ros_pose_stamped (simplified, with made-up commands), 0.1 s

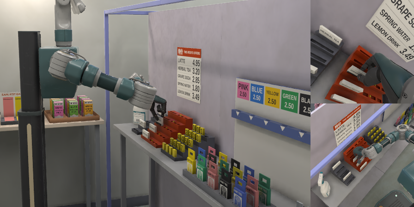R 493 144 105, 12 3 -99, 98 18 13, 0, tips 15 35 124, 16 56 125, 7 45 63, -10 42 56, -22 42 51. Base. Camera 218 -1996 519, 12 98 -16, 99 -12 0
pose: {position: {x: 0.4933, y: 0.1439, z: 0.1049}, orientation: {x: 0.640, y: 0.766, z: 0.051, w: 0.037}}
gripper: {position: 0.0000}
thumb: {thumb_x: 0.0151, thumb_y: 0.0354, thumb_z: 0.1239}
index: {index_x: 0.0161, index_y: 0.0556, index_z: 0.1250}
middle: {middle_x: 0.0068, middle_y: 0.0449, middle_z: 0.0633}
ring: {ring_x: -0.0099, ring_y: 0.0419, ring_z: 0.0561}
little: {little_x: -0.0219, little_y: 0.0422, little_z: 0.0508}
base: {forward: 0.0000, left: 0.0000, turn_left: 0.000}

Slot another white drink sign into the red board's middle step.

pose: {position: {x: 0.4953, y: 0.1430, z: 0.0976}, orientation: {x: 0.640, y: 0.766, z: 0.052, w: 0.038}}
thumb: {thumb_x: 0.0154, thumb_y: 0.0438, thumb_z: 0.1216}
index: {index_x: 0.0171, index_y: 0.0479, index_z: 0.1222}
middle: {middle_x: 0.0068, middle_y: 0.0443, middle_z: 0.0638}
ring: {ring_x: -0.0104, ring_y: 0.0414, ring_z: 0.0568}
little: {little_x: -0.0216, little_y: 0.0422, little_z: 0.0506}
base: {forward: 0.0000, left: -0.0002, turn_left: 0.000}
